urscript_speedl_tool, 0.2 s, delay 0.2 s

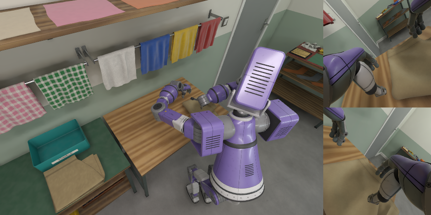R 361 943 863, 9 98 15, 55 -18 82, 60, tips 15 9 125, 21 84 125, 3 84 125, -13 85 122. L 231 942 975, 13 98 12, -72 18 -67, 59, tips 15 -10 125, 21 -84 126, 4 -84 126, -12 -84 121. Base. Camera 1052, 2 75 66, 100 -2 0

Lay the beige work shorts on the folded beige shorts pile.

speedl(in_tool([0.000, 0.000, 0.000, 0.00, 0.00, 0.00]), a=5) # right
rq_move(96) # right
set_thumb([0.000, 0.000, 0.000]) # right
set_index([0.000, 0.000, 0.000]) # right
set_middle([0.000, 0.000, 0.000]) # right
set_ring([0.000, 0.000, 0.000]) # right
speedl(in_tool([0.000, 0.000, 0.000, 0.00, 0.00, 0.00]), a=5) # left
rq_move(97) # left
set_thumb([0.000, 0.000, 0.000]) # left
set_index([0.000, 0.000, 0.000]) # left
set_middle([0.000, 0.000, 0.000]) # left
set_ring([0.000, 0.000, 0.000]) # left
set_base([-0.028, 0.044, -0.10])
